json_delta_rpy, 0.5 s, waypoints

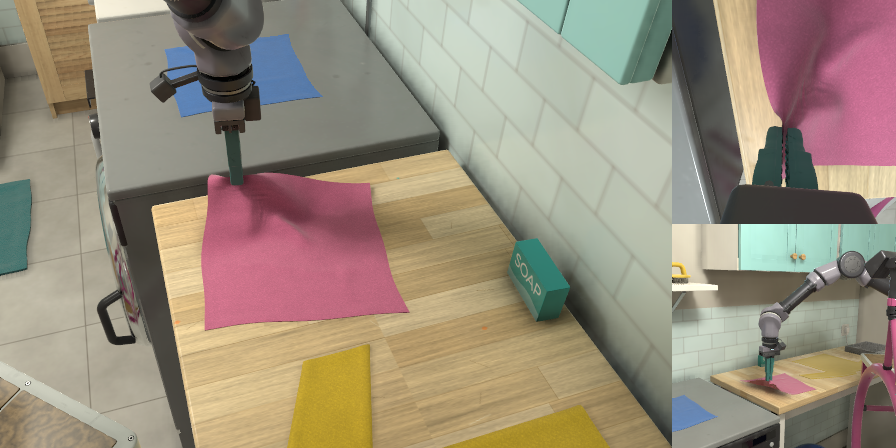R 147 605 924, 0 0 -100, 57 -82 -1, 3. Camera 600 5 1514, -32 66 -68, 89 45 2

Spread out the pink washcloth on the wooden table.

{"arm": {"position": {"x": 44.8, "y": -73.8, "z": 43.5}, "rotation": {"roll": -0.2, "pitch": -0.4, "yaw": -0.2}, "grip": 0.06}}
